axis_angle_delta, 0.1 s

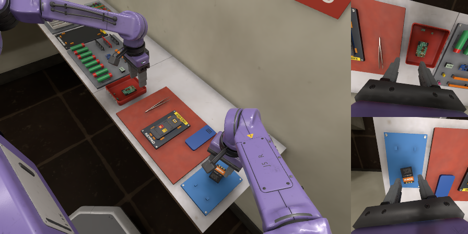R 506 -206 844, -1 1 -100, -14 99 1, 44. L 548 224 865, 0 0 -100, 9 100 0, 50. Base. Camera 215 -264 1406, 46 39 -80, 71 -70 6

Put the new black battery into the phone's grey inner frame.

right position: 0.0 -0.6 -0.5; rotation: -0.93 0.29 0.23 0.4
left position: 0.0 0.0 0.0
base: 0.0 0.0 0.0
